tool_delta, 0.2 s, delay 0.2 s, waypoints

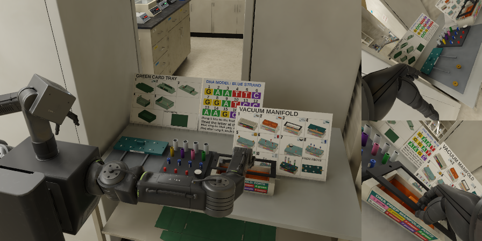R 220 871 1057, 5 99 12, 31 -13 94, 5, tips 12 30 104, 19 48 105, 6 49 106, -8 34 52, -16 29 51. L -523 706 1187, 0 100 0, -67 0 -74, 81, tips 13 10 103, 18 -89 104, 3 -90 105, -11 -90 102, -24 -88 86. Base. Camera 1780, -2 50 86, 100 4 0

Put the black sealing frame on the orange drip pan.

R499502501501500500495t507536477i497479490m497481488r500500500l501500500 L500500500501500499500 B500500500
